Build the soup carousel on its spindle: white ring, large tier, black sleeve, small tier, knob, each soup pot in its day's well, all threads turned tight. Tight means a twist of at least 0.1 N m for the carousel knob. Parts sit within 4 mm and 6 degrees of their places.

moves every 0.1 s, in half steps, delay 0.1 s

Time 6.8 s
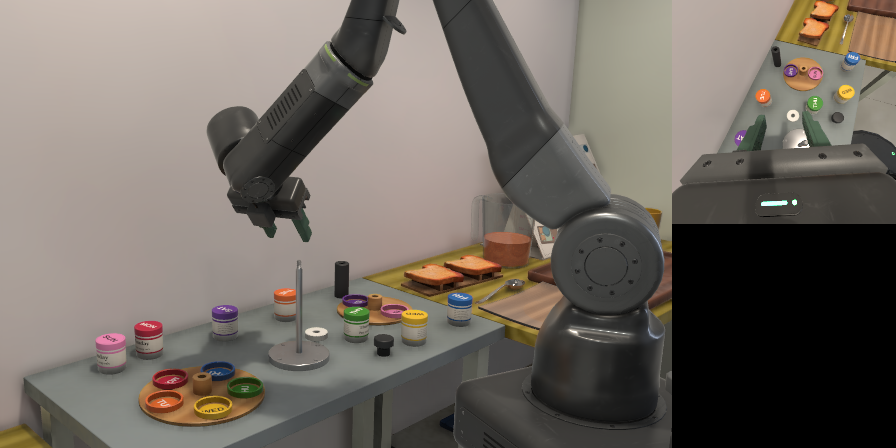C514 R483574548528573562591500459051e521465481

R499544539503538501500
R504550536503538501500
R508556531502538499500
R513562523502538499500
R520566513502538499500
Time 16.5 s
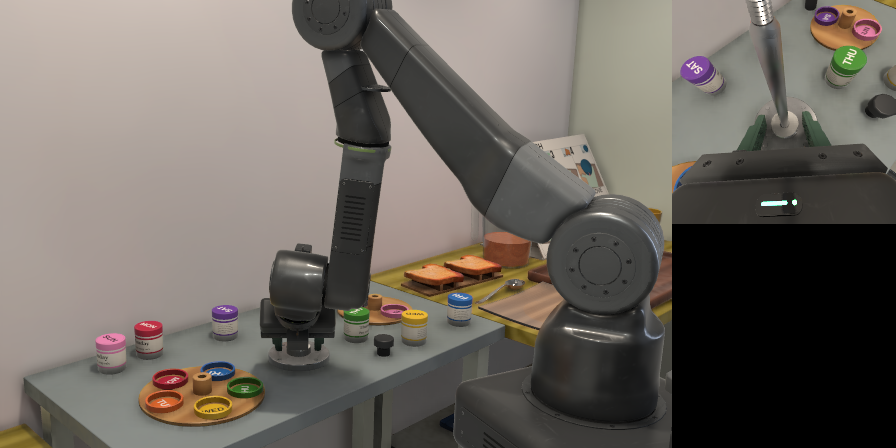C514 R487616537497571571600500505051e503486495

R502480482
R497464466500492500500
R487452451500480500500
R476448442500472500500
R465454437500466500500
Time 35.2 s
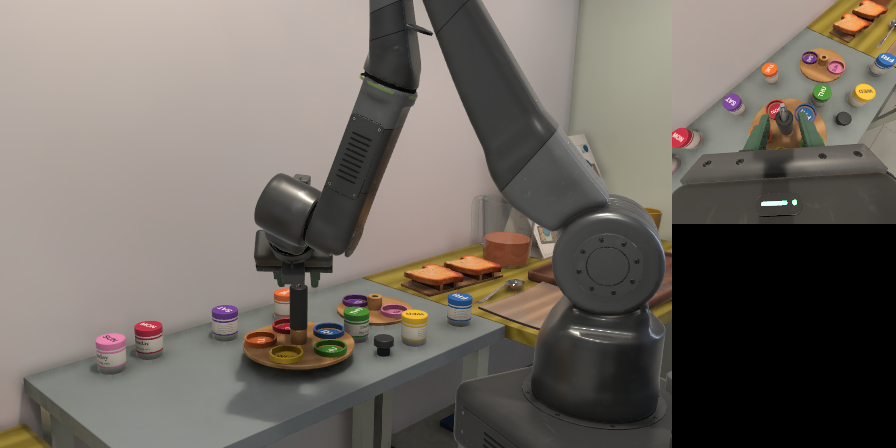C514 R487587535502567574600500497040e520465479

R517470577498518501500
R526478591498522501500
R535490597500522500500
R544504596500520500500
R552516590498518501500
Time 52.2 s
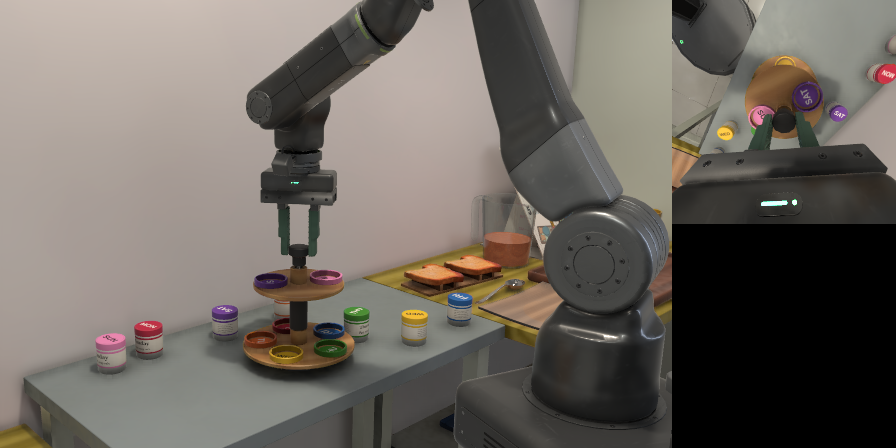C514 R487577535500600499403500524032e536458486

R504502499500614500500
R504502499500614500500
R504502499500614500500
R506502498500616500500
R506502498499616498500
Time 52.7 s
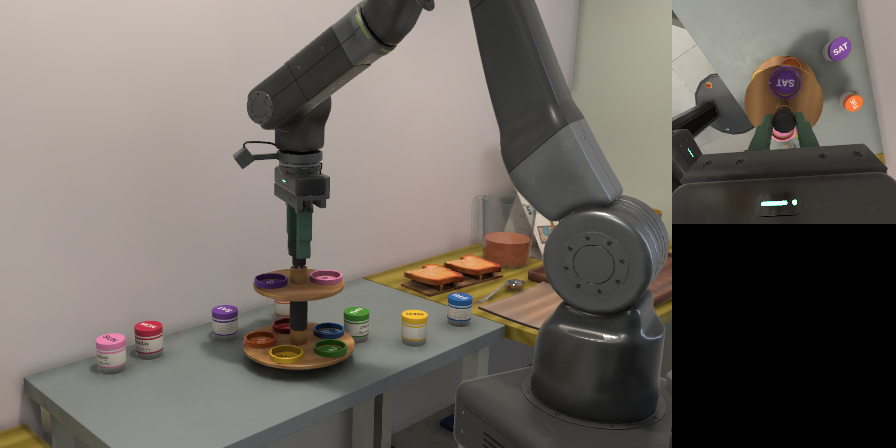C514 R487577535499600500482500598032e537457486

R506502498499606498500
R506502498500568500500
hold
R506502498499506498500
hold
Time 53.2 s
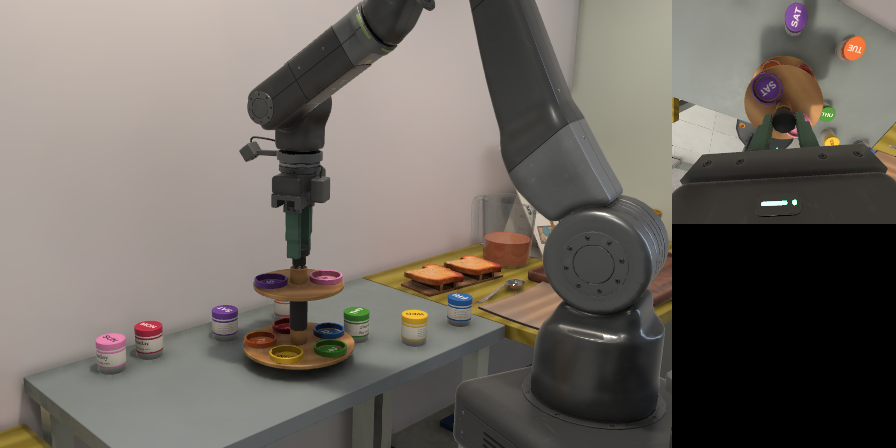C514 R487577535499600500532500595032e537457486

hold
R506502498500500500511
hold
R506502498499500498500
hold
hold
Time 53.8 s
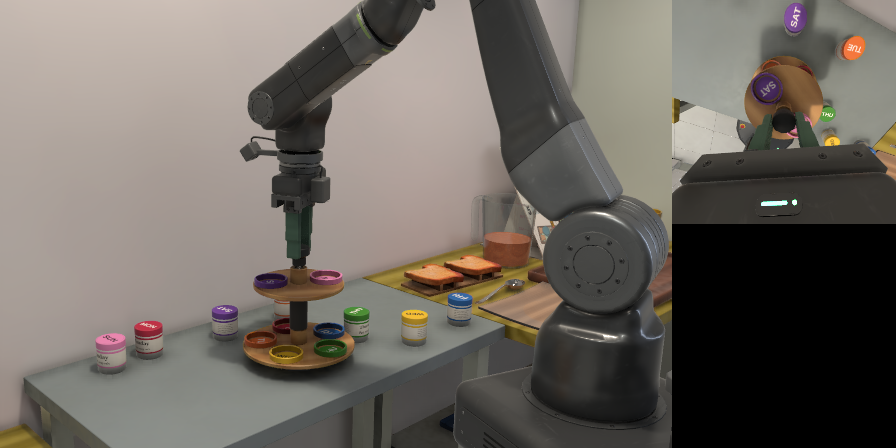C514 R487578535499600500533500595040e537457486

hold
R502498499500492500500
R502498499500454500500
R502498499500412500500
R502498499500392500500
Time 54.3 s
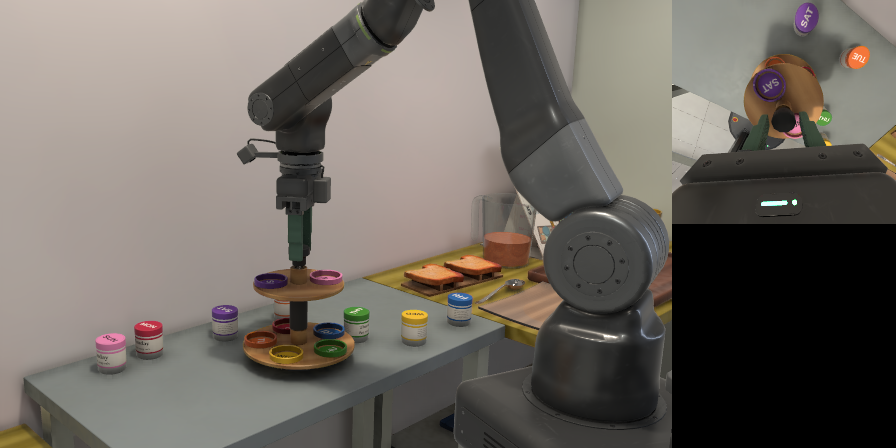C514 R488578535500600500510500599043e537458486

R502498499500388500500
R502500499500388500500
R502500499500386500500
R502498499498386501500
R502498499498388501500
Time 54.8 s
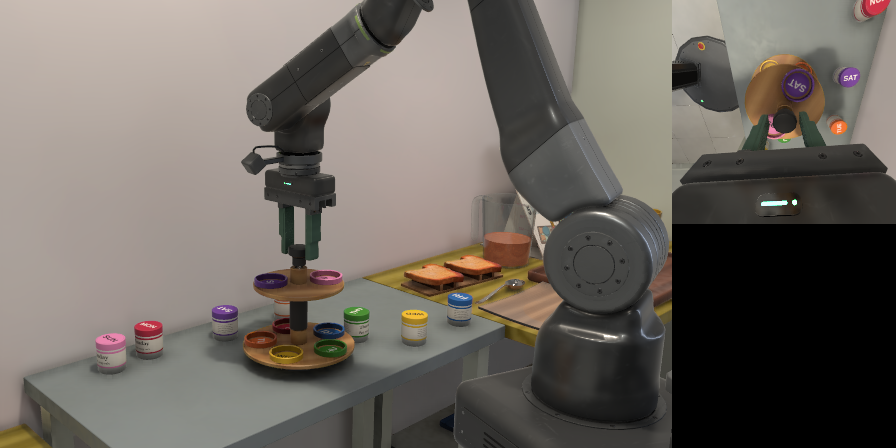C514 R487578535500600500419501559043e536458486

R503498501500388500500
R502498499500386500500
R503498498500386500500
R502498499500388500500
R503498501500388500500
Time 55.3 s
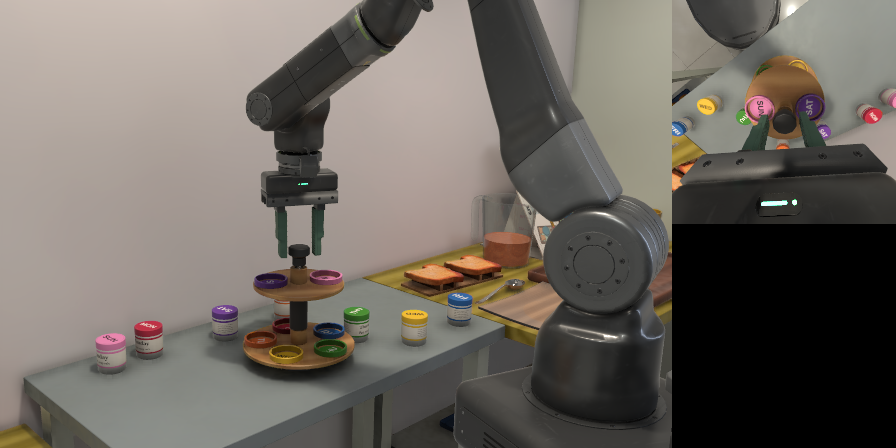C514 R487578535501600500408501460043e536458486

R503498501500388500500
R502498499500388500500
R502498499500386500500
R502500499500386500500
R503500501500388500500
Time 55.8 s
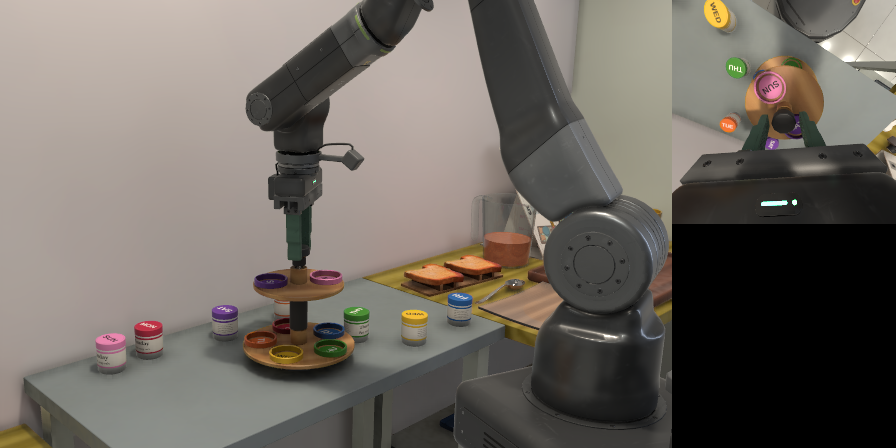C514 R487578535501600500488501401043e536458486

R502498499500388500500
R502498499500386500500
R502498499500386500500
R503498501500388500500
R503498501500388500500
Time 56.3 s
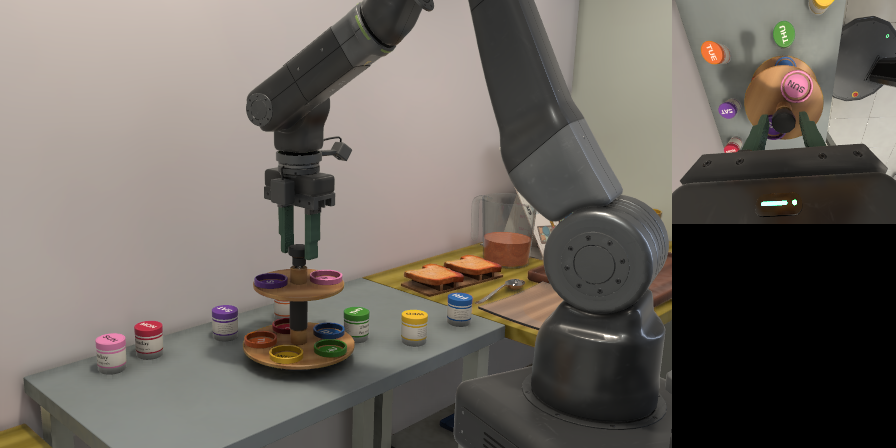C514 R487578535500600501580500440043e536458486

R502498499500388500500
R502498499500386500500
R503498498498386501500
R503498498498388501500
R502498499500396500500
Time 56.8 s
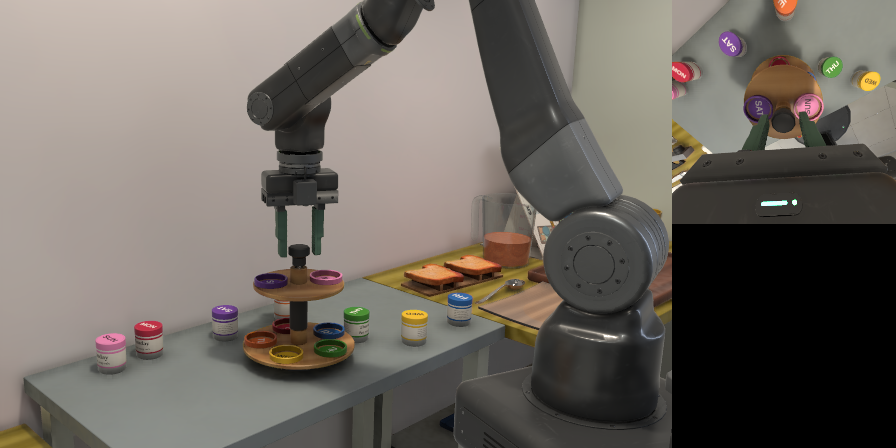C514 R487578535500600500592500538043e537458486

R502498499500432500500
hold
hold
hold
R502500499501500502483
hold
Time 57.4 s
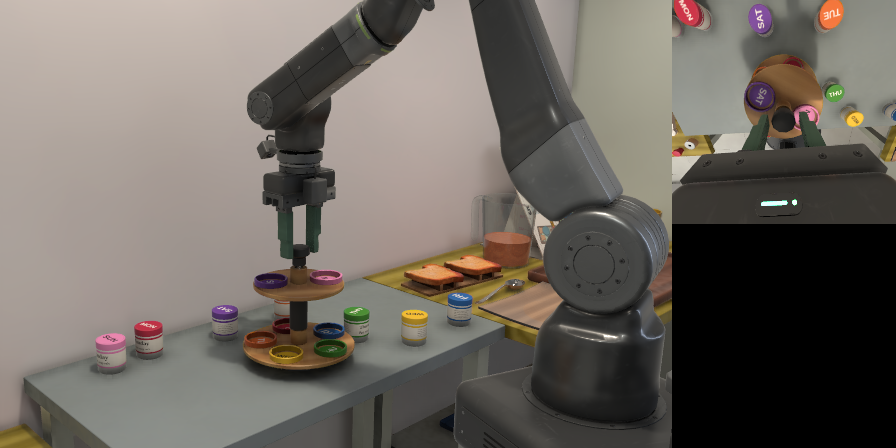C514 R487577535500600500570500571043e537458486

R502498499
hold
hold
hold
R502498499500526500500
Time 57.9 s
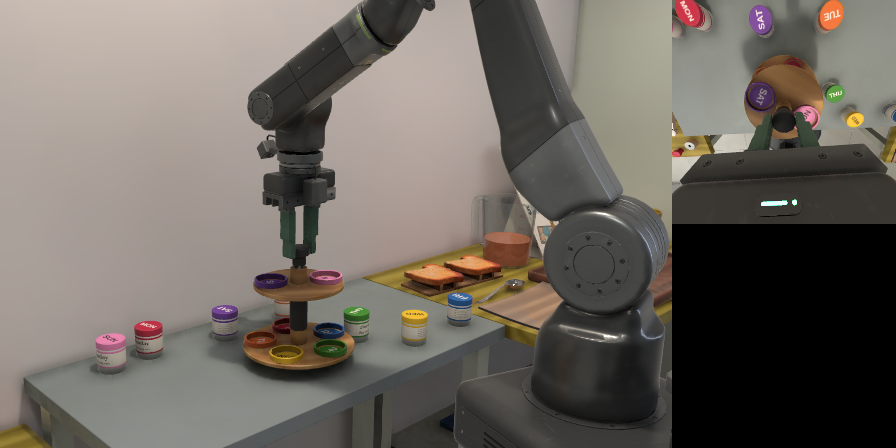C514 R487578535499600500570500572032e537457486

R502498499500570500500
R503498501500600500490
R503498501500610500500
R503498501500614500500
R503498501500614500500
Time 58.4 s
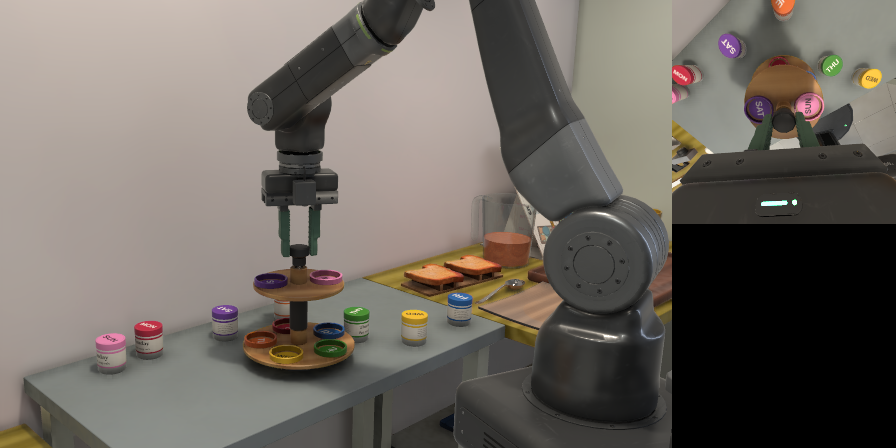C514 R487578535499600500599500516032e537457486

R503498501500612500500
R504498499500612500500
R504498499500614500500
R504498499500614500500
R504498499500614500500
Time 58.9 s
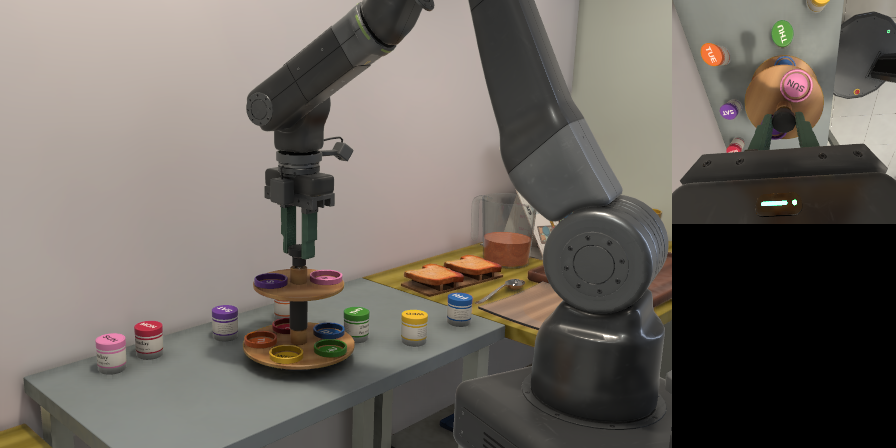C514 R487578535500600501563501422032e537458486

R504498499500612500500
R504498499500612500500
R504498499500614500500
R504498499500614500500
R504498499500614500500
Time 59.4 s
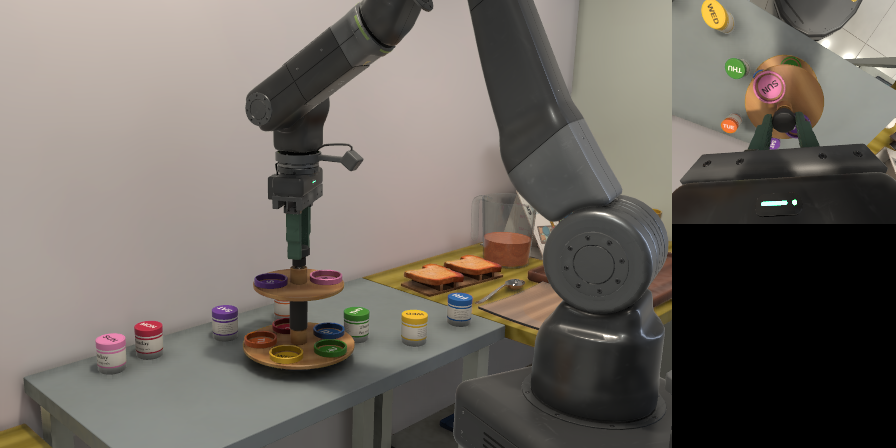C514 R487578535500600500465500406032e536458486

R503498498500612500500
R503498498500612500500
R503498498500614500500
R503498498500614500500
R503498498500612500500
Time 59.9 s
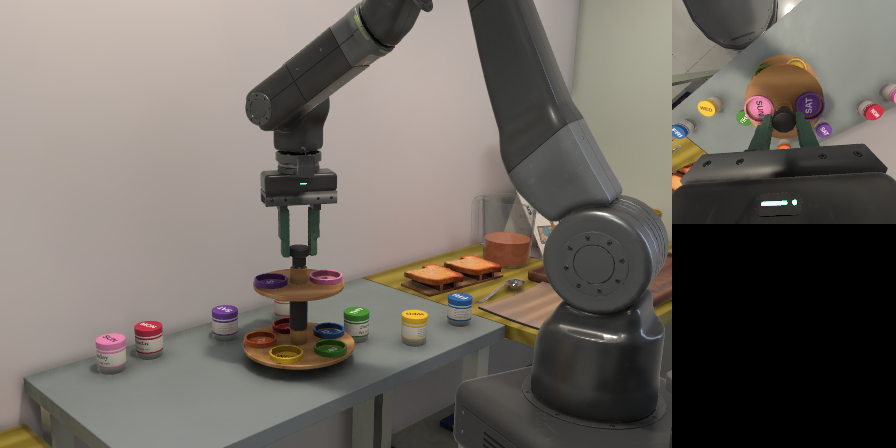C514 R487578536500600500401500484032e536458486

R503498498500612500500
R503498498500614500500
R503498498500614500500
R503498498500612500500
R503498498500612500500
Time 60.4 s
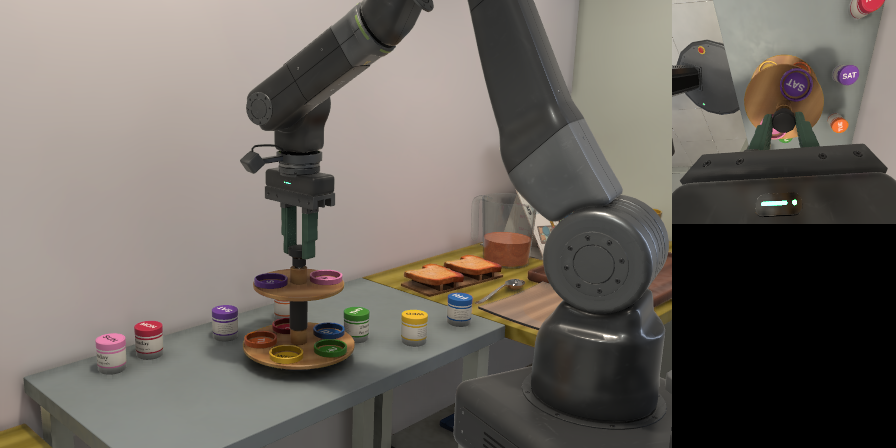C514 R487578535500600500436500577032e536458486

R503498498500614500500
R502498499500614500500
R502498499500588500500
R502498499500544500500
hold
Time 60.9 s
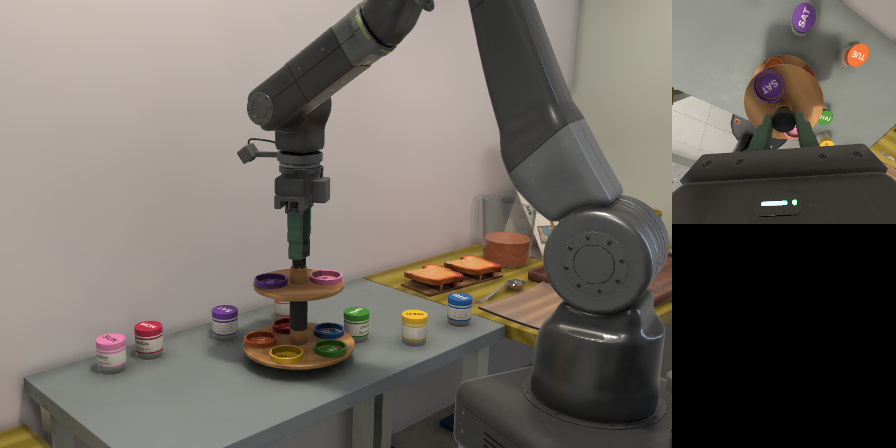C514 R487578535500600500528500596032e536458486

hold
R502498499500500500511
hold
hold
hold
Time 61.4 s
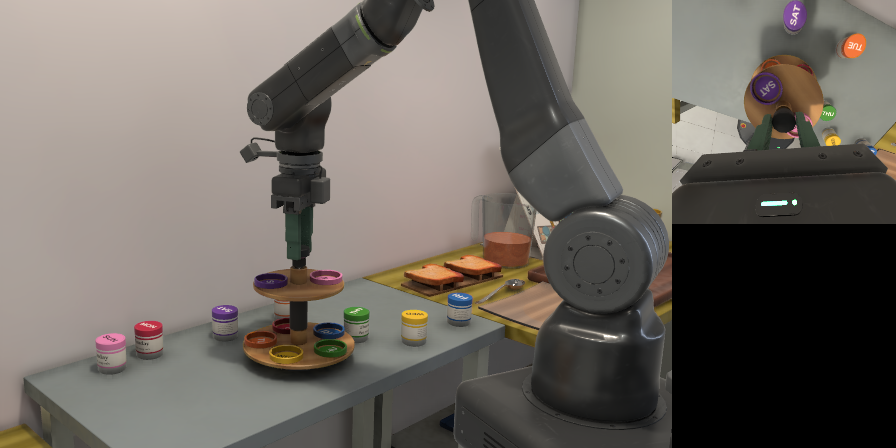C514 R487578535500600500534500594042e536458486

R502498499500492500500
R503498498500456500500
R503500498500418500500
R503500501500398500500
R503498501500394500500
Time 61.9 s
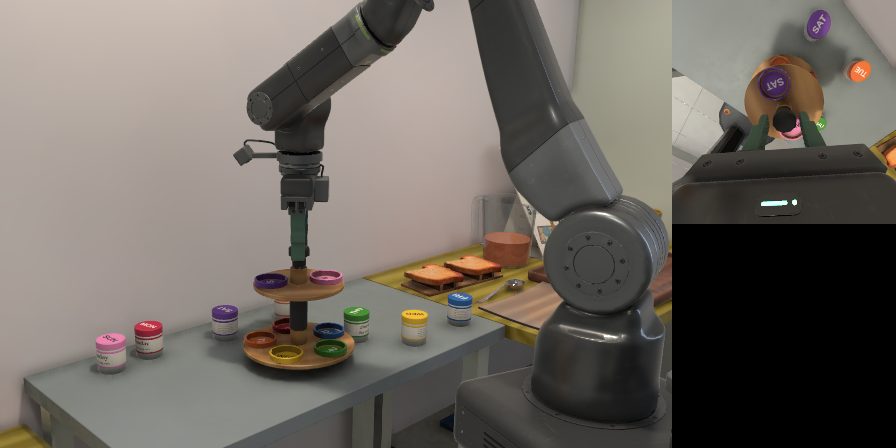C514 R487578535500600500494500600043e536458486

R502498499500394500500
R502498499500394500500
R502500499500396500500
R502498499498396501500
R503498498498394501500
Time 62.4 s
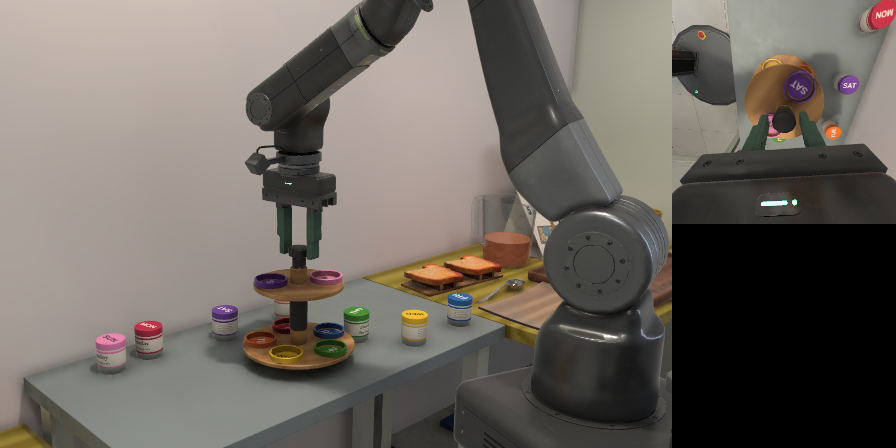C514 R487578535500600500414500551043e536458486

R504498499500394500500
R503498501500394500500
R502498499500394500500
R502500499500394500500
R502500499500396500500
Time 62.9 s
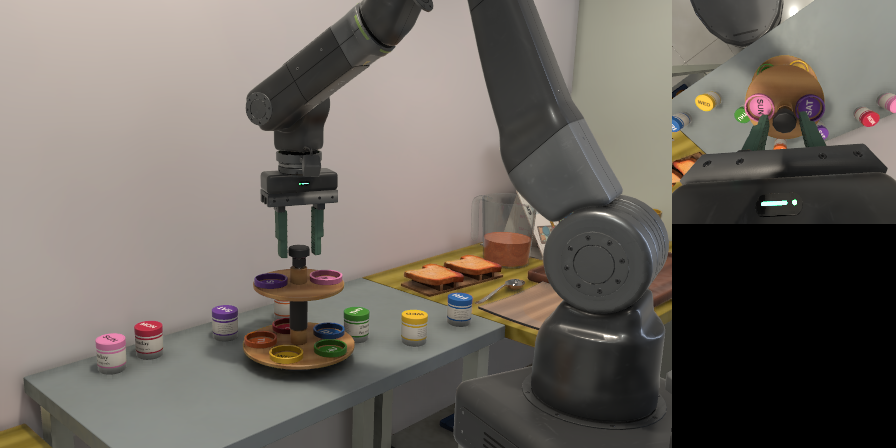C514 R487578535501600500410501457043e536458486

R502498499500396500500
R502498499500394500500
R503498501500394500500
R503498501500394500500
R503498501500394500500
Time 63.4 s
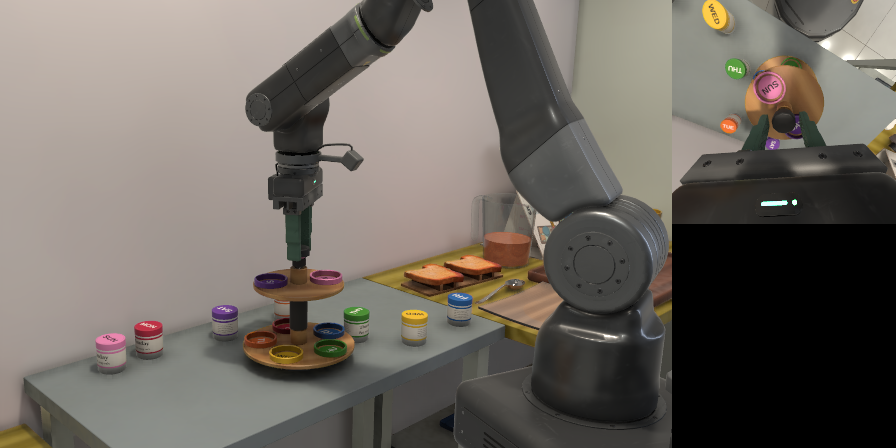C514 R487578535501600500485500401043e536458486

R502500499500394500500
R502500499500396500500
R503498498500396500500
R503498498500394500500
R502498499498394501500
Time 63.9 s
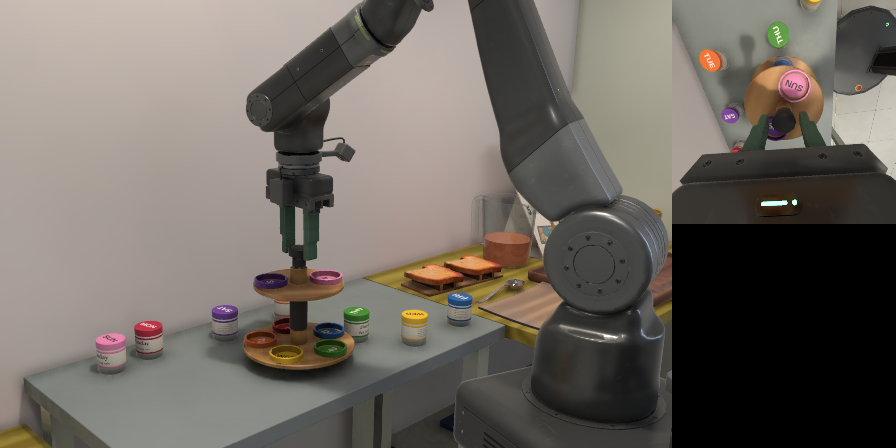C514 R487578535500600501573500432043e536458486

R502498499498394501500
R503498501500394500500
R502498499501394502500
R502500499501396502500
R502498499500396500500
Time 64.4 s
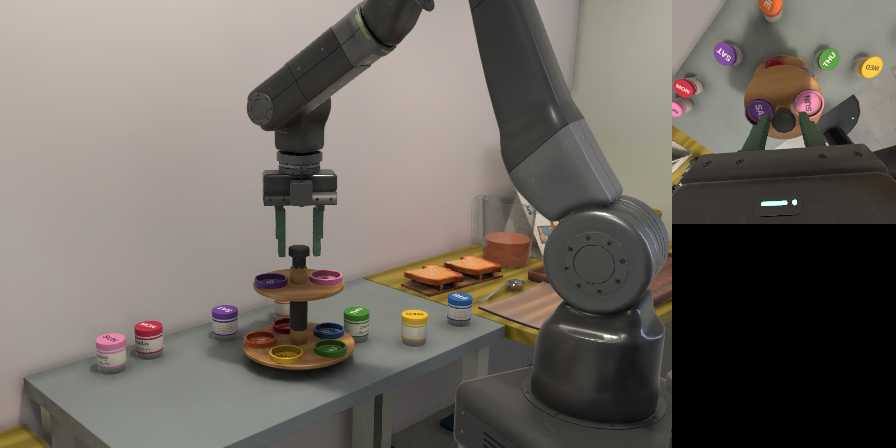C514 R487578535499600500597500523043e536458486

R502498499500402500500
R502498499500438500500
R504500499500476500500
hold
R502498499
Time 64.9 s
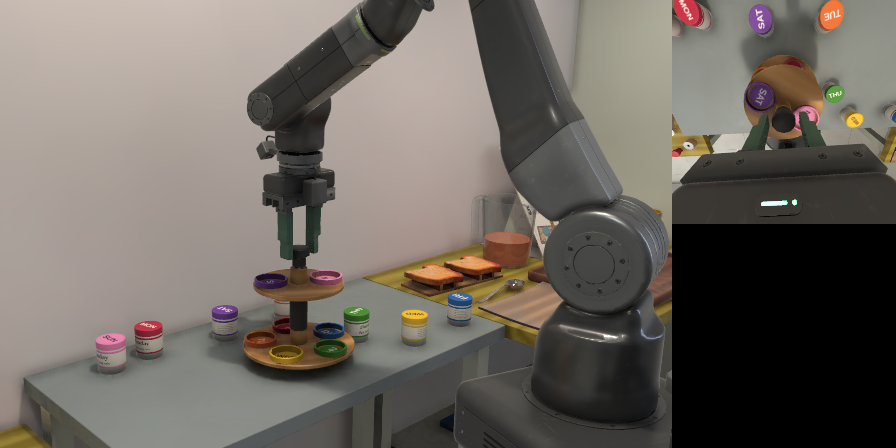C514 R487578535500600500569500572043e536458486

R502498499500502500482
hold
hold
hold
R502498499500506500500
R502498499500546500500
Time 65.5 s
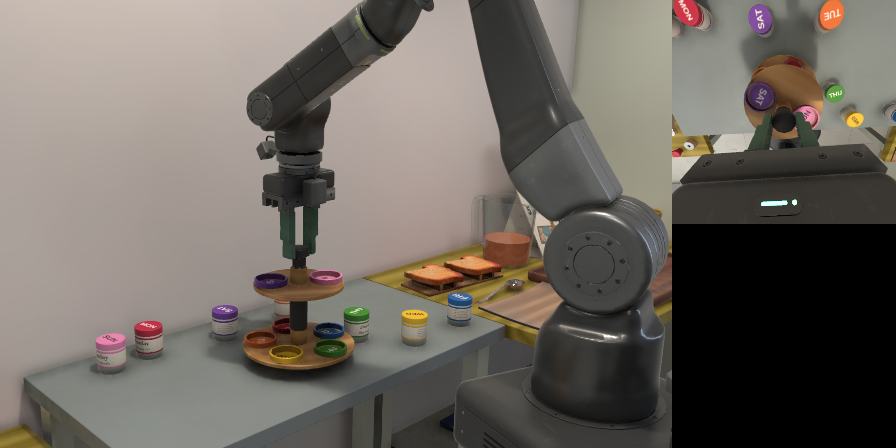C514 R487578535500600500570500571032e536458486

R502498499501588502500
R503498501501608502490
R503498501500612500500
R503498501500614500500
R503498501500614500500
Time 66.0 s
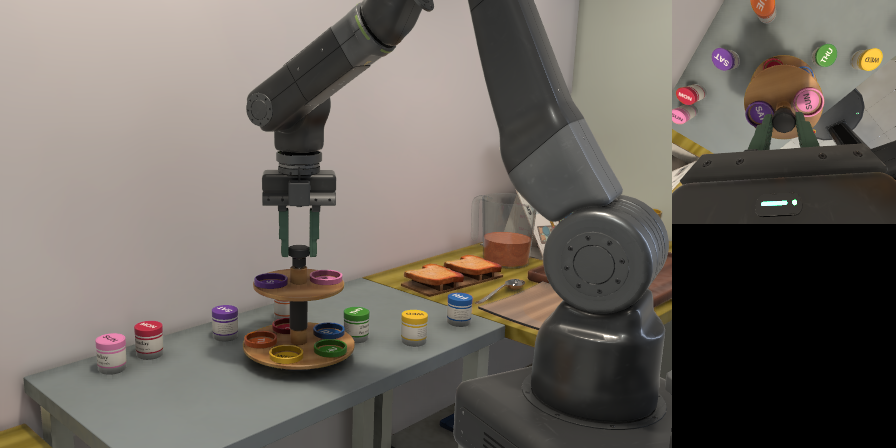C514 R487578535500600500600500495032e536458486

R504498499500614500500
R504498499500612500500
R504498499500612500500
R504498499500614500500
R504498499500614500500
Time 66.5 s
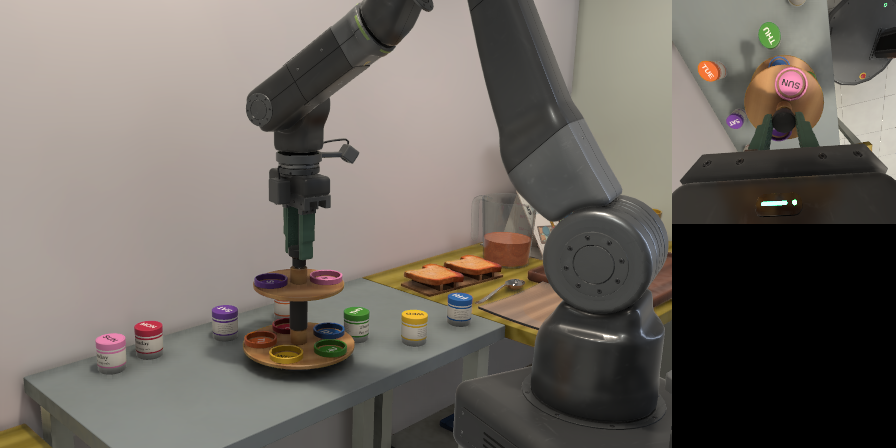C514 R487578535500600500536500407032e536458486

R504498499500612500500
R504498499500612500500
R504498499500614500500
R504498499500614500500
R503498498500614500500
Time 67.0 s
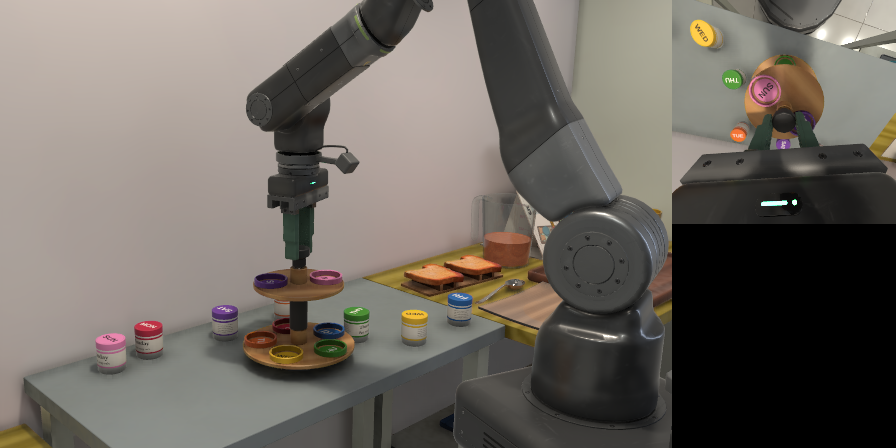C514 R487578535500600500446500416032e536458486

R503498498499612498500
R503498498499612498500
R503498498500614500500
R503498498500614500500
R503498498500612500500
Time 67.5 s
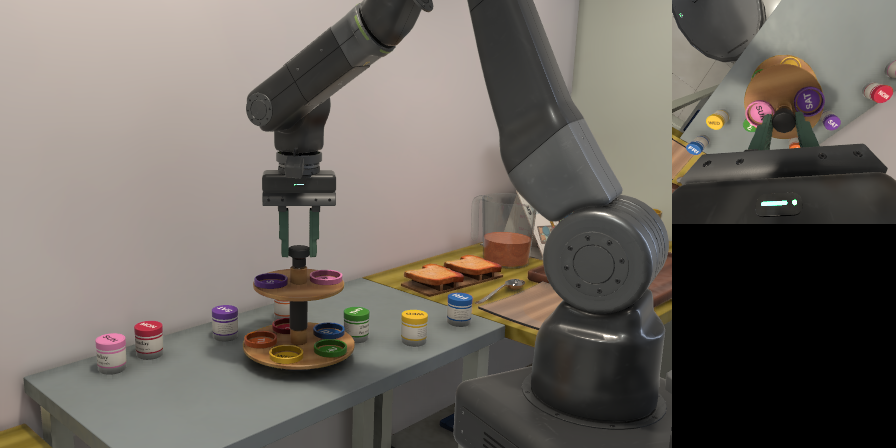C514 R487578535500600500400500504032e536458486

R503498498500612500500
R503498498500614500500
R503498498500614500500
R503498498500612500500
R503498498500612500500
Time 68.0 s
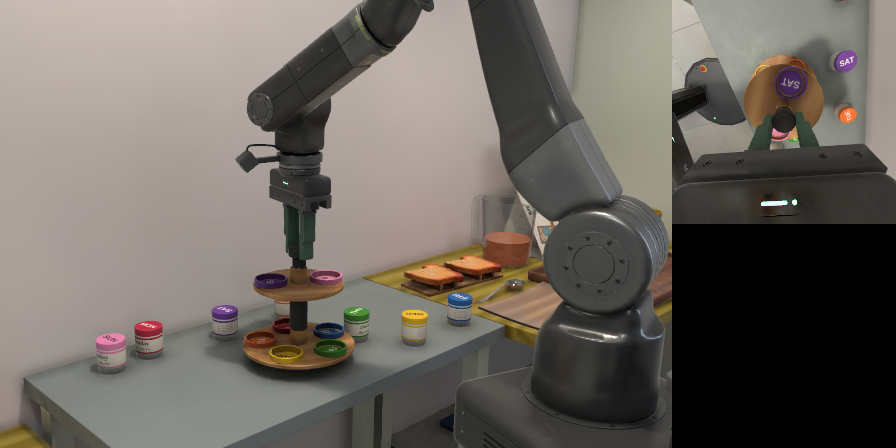C514 R487578535500600500453500588032e536458486

R502498499500614500500
R502498499500606500500
R502498499500566500500
R502498499500524500500
hold
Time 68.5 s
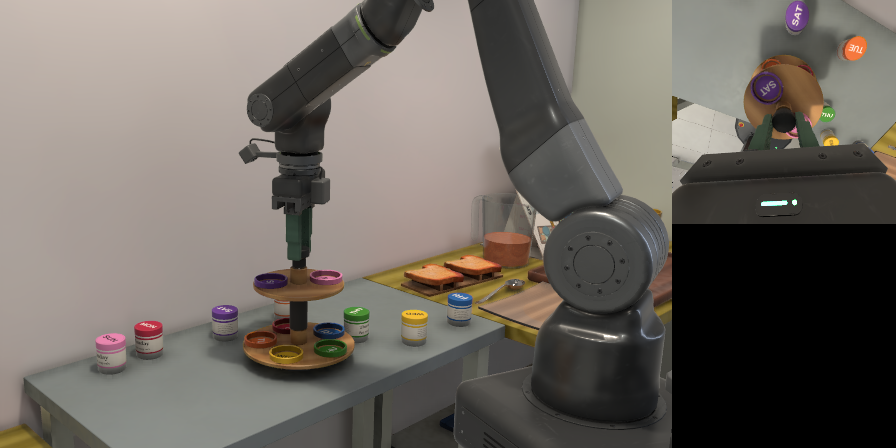C514 R487578535500600500532500595032e536458486

hold
R502498499500500500511
hold
hold
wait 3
R503498498500492500500
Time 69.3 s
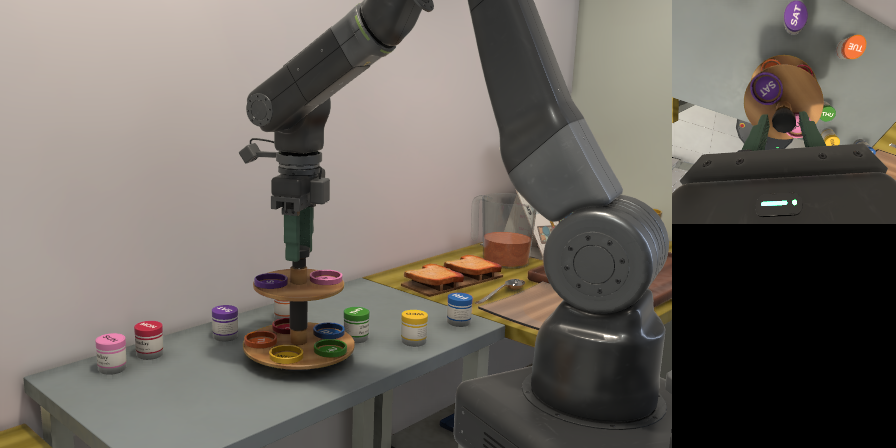C514 R487578535500600500533500595043e536458486

R503498498498454501500
R503500501498414501500
R503500501500392500500
R502498499500388500500
R502498499500388500500
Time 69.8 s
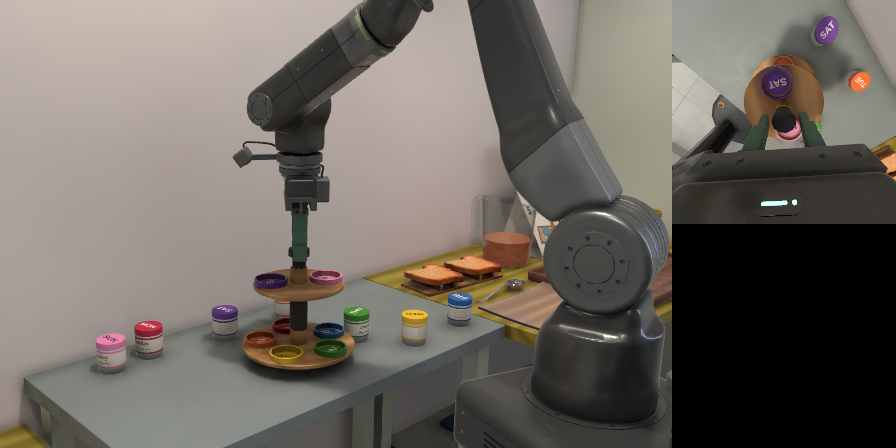C514 R487578535500600499480501598043e536458487

R502498499500388500500
R503498498500388500500
R503498498500388500500
R503500501498388501500
R503500501498388501500
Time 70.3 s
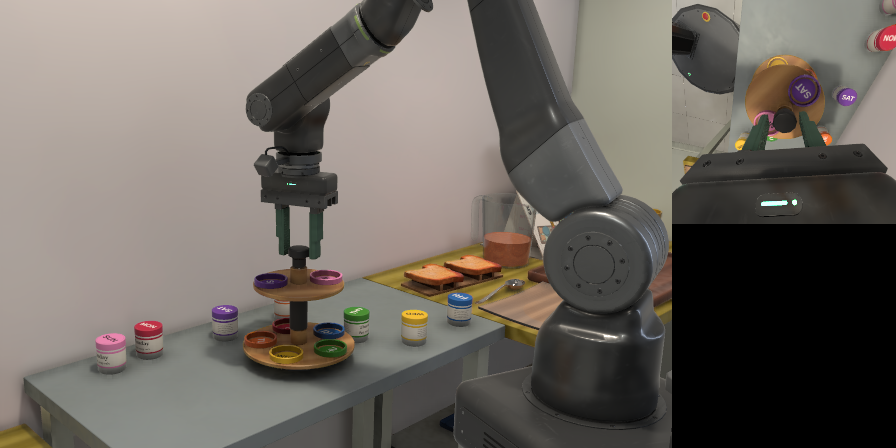C514 R487578535501600500406501533043e536458486

R503498501500388500500
R502498499501386502500
R502498499500386500500
R502498499500388500500
R502498499500388500500
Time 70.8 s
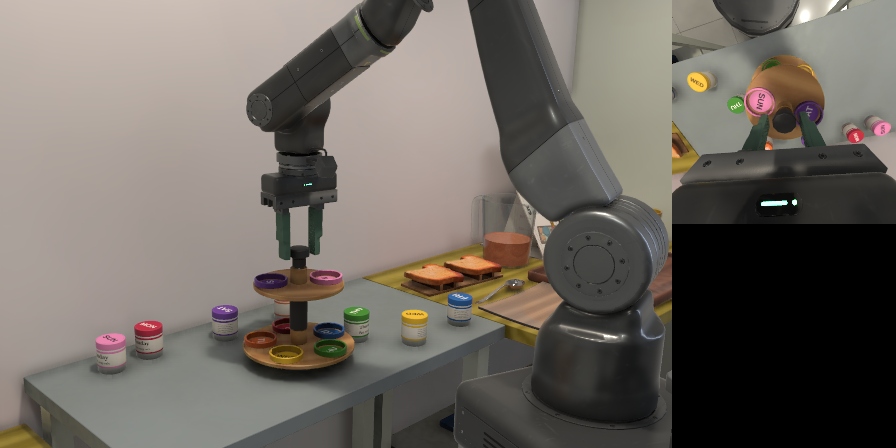C514 R487578535501600500424500435043e536458486

R502498499500388500500
R502498499500388500500
R502500499500396500500
R504500499500434500500
R504498499500476500500
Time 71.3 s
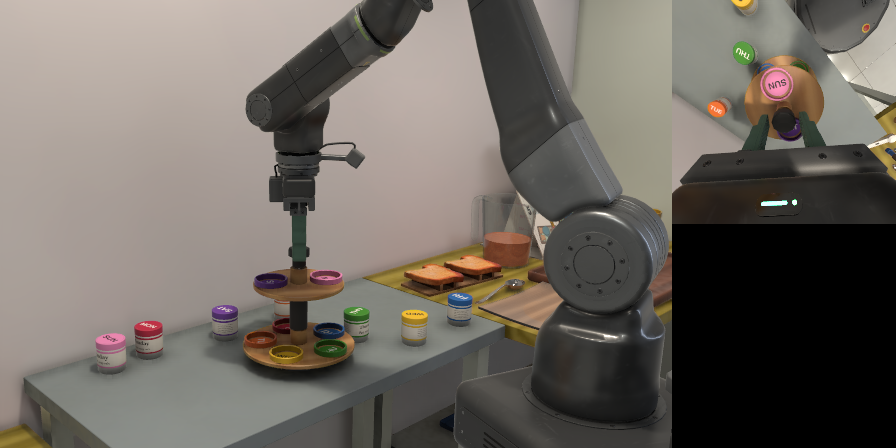C514 R487578535501600500515500401043e536458486

hold
R502498499
R502500499500500500483
hold
R502498499
hold
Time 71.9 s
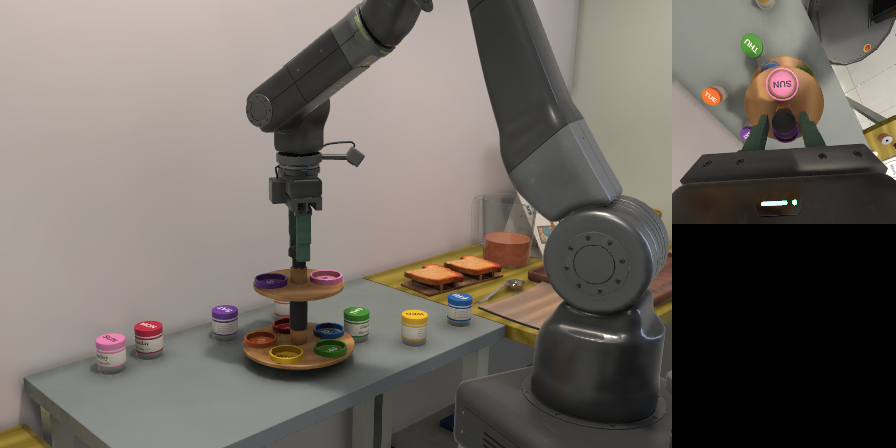C514 R487578535501600500526500403043e536458486

hold
hold
R502498499501508502500
R502498499501546502490
R502498499500588500500
R502498499500608500500
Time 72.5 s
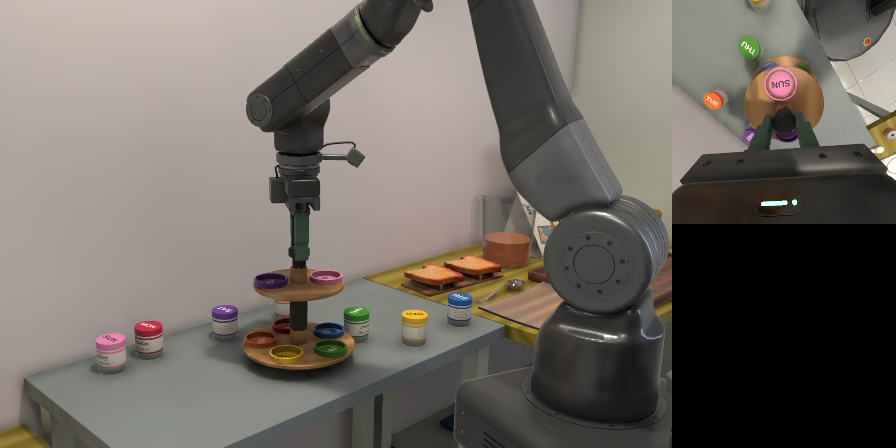C514 R487578535501600500512500401032e536458486

R502498499501612502500
R502498499502612499500
R502498499502612499500
R502498499500612500500
R503498501502612499500
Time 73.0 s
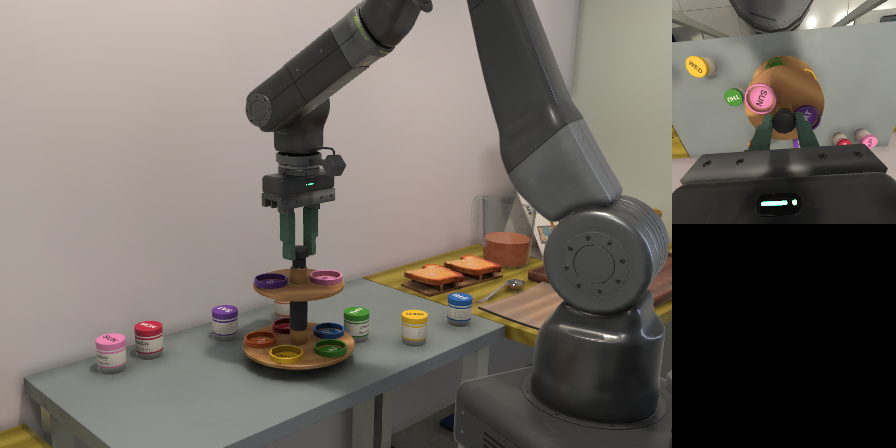C514 R487578535500600499422500438032e536458487

R503498501502612499500
R503498501502606499500
R503498501502566499500
R504498499500524500500
hold
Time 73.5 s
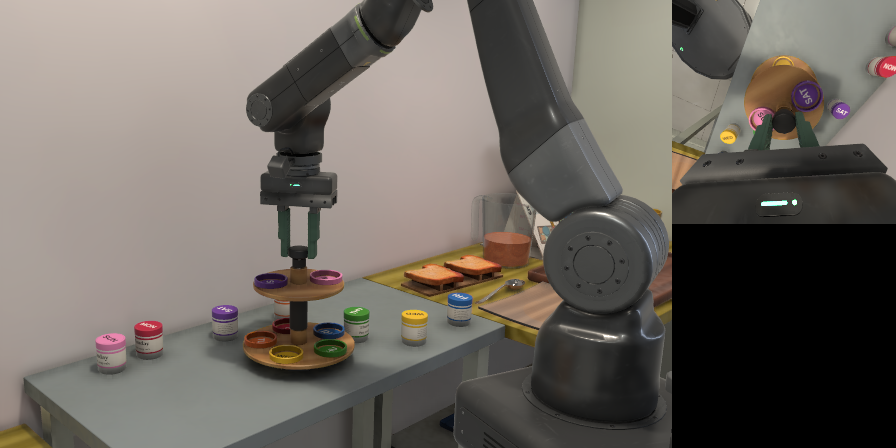C514 R487578535500600499403500523032e536458487

hold
R504498499501546497500
R504498499501592497500
R504498499500610500500
R504498499500610500500
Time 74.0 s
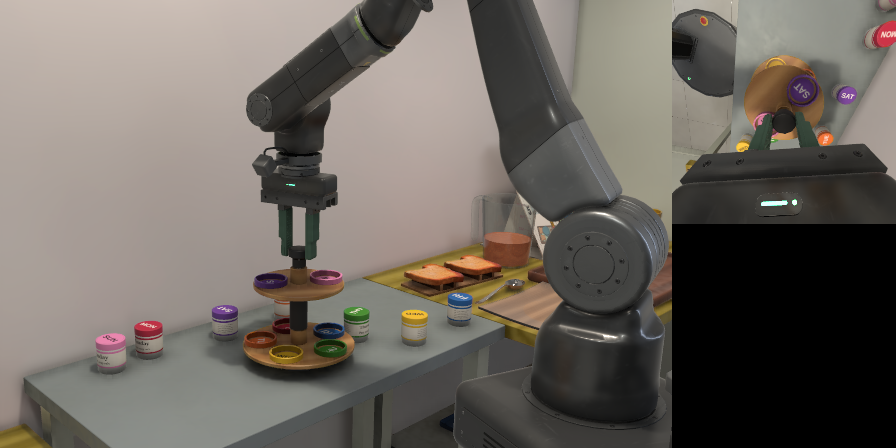C514 R487578535500600500416500555032e536458486

R504498499499612498500
R504498499499612498500
R504498499499614498500
R503498498500608500490
R502498499500572500490
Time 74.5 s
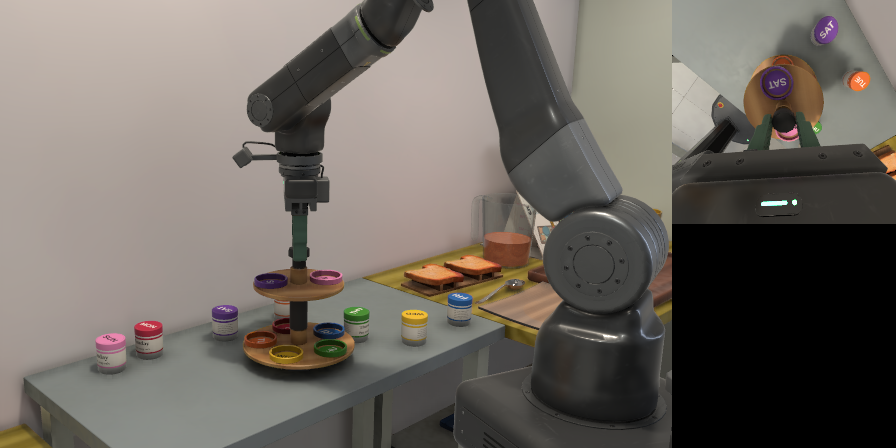C514 R487578535500600500501500600033e536458487

R502498499500532500490
hold
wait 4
R502498499500506500524
hold
hold
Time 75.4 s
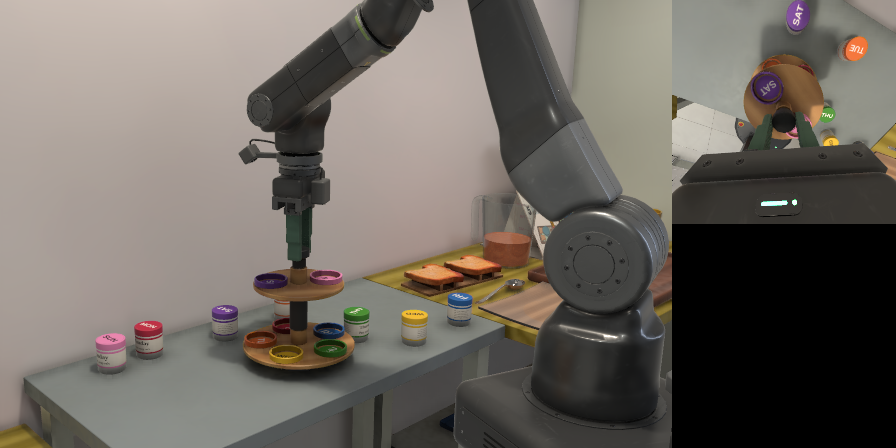C514 R487578535500600500530500595032e536458486

hold
hold
hold
R503490501
R502472499
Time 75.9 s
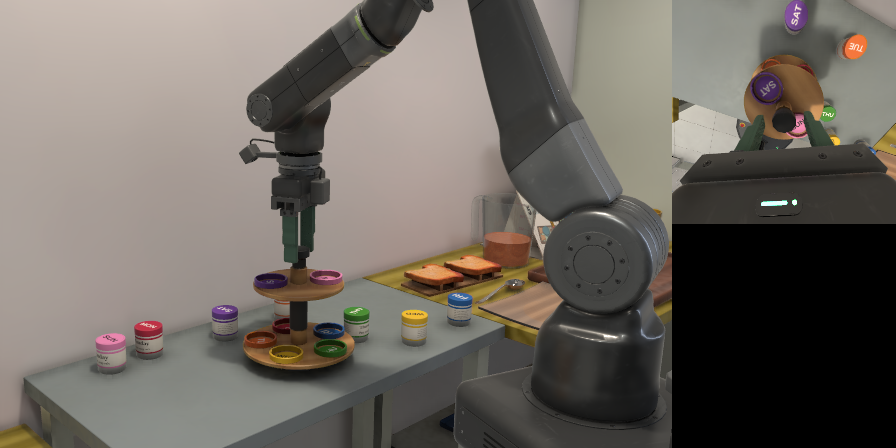C514 R487578535500600500532500595056e536458486

R506462501501500502500
R513466506502498503500
R531472518502494506500
R553476532502490511500
R573484545503486515500
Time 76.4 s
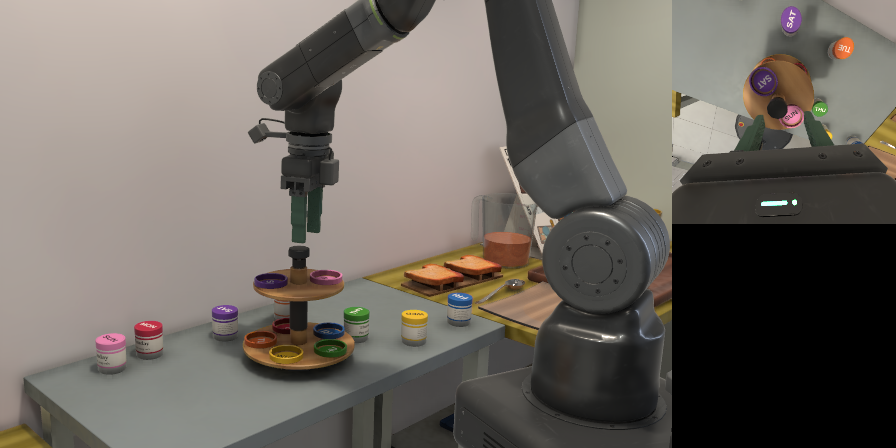C514 R491570538496600501530500595056e542455484

R587494552505486518500
R594504555506486520500
R596512554505488523500
R593520554505492526500
R591526550505496526500
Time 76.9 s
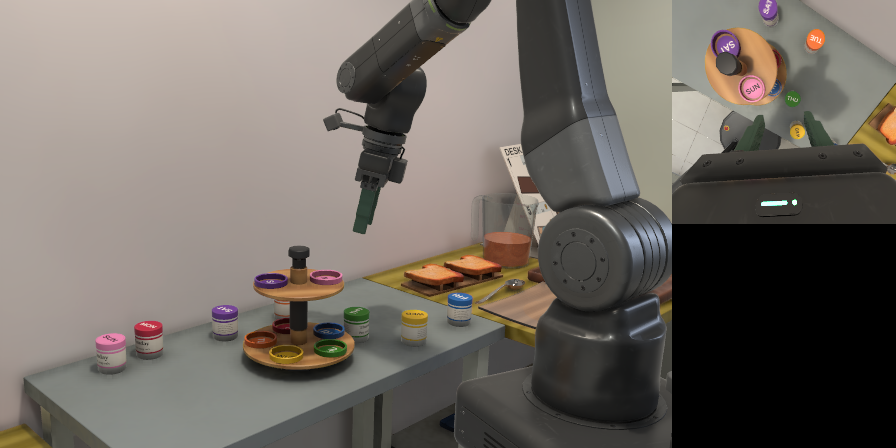C514 R515571552477597503518501598056e556451487

R590534549505498526500
R589540547506502527500
R587546545507508529500
R584550543507512529500
R581556540508516526500
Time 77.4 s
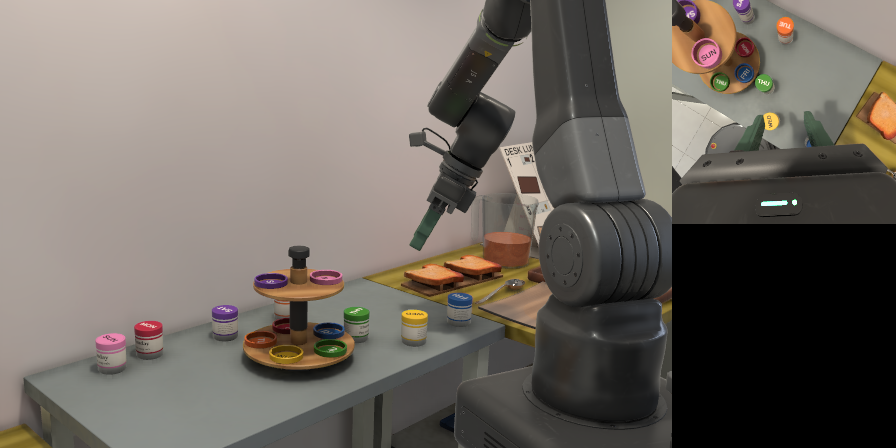C514 R538581565453588509521501598056e567454501

R578562537508520526500
R570568533509522525500
R563572530510522522500
R546566522508518519500
R526552514506514513500
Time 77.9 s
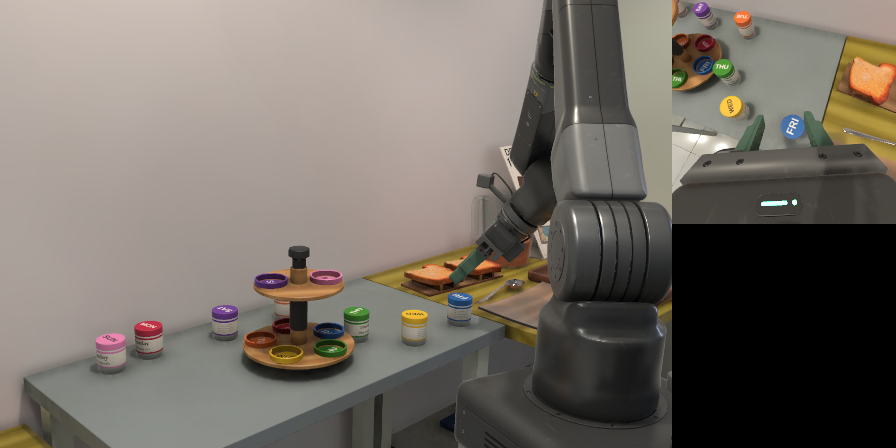C514 R557599575438574526539501592056e583466524

R511532505504508507500
hold
R499500498
hold
hold
